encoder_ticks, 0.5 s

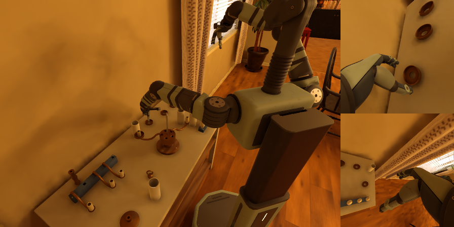R joints 148 -7 56 54 73 -38 -30, 554 -12 1332, 0 0 -100, 100 0 0, 81, tips 13 -11 103, 20 89 104, 5 90 105, -9 34 55. L joints 97 39 16 59 -3 -8 -41, 613 438 842, -1 1 -100, -100 0 1, 70, tips 12 2 105, 20 -80 105, 5 -80 105, -8 -34 55. Torso joints 792. Base. Camera -432 515 1642, 78 -18 -60, -25 -97 -2
3732,1973,2686,2657,2874,1617,1703,81,13,-11,103,20,89,104,5,90,105,-9,34,55,3148,2489,2234,2717,2016,1958,1580,70,12,2,105,20,-80,105,5,-80,105,-8,-34,55,792,0,0,2048

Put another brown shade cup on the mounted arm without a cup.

3731,1972,2685,2656,2874,1616,1703,81,13,-10,103,20,89,104,6,90,105,-9,34,56,3095,2471,2249,2666,2001,1952,1591,70,12,2,105,20,-81,105,5,-81,105,-8,-34,55,792,0,0,2048
